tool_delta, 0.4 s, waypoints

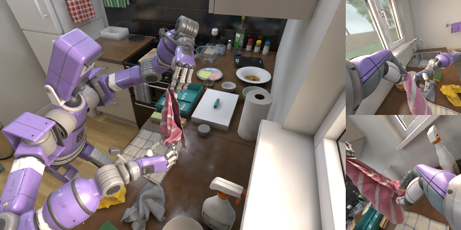R -55 550 457, 28 26 92, 96 0 -29, 42, tips 15 18 124, 21 75 125, 4 76 126, -12 76 121. L -12 357 543, -30 87 -39, -22 34 92, 0, tips 13 -42 124, 21 -49 125, 5 -50 126, -13 -47 121. Base. Camera 754, -3 66 75, 100 5 0

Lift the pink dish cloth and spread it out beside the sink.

R501509489500500500499t500500500i500501500m500500500r500500500 L500500500t507462478i497524487m500513493r500500500
